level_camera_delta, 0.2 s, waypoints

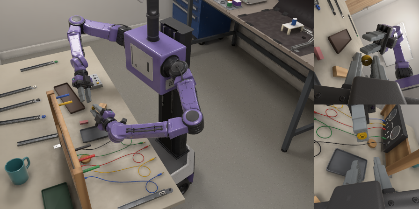R -358 994 1241, 24 50 -84, -65 -56 -52, 28. L -303 997 1172, -62 0 79, 43 -84 33, 21. Base. Camera 1169, 0 64 77, 100 0 0

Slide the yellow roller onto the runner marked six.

R476500530500500500500 L534517465489500486492 B500500500
